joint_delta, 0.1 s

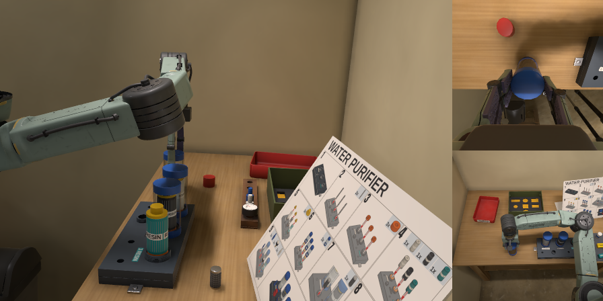R joints 23 105 -80 106 108 -95 100, 622 251 106, 0 0 -100, -26 -97 0, 56. Torso joints 608. Base. Camera 530 -863 459, 20 94 -29, 98 -20 4

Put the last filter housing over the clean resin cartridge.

R500505504497506497499491 B500500500
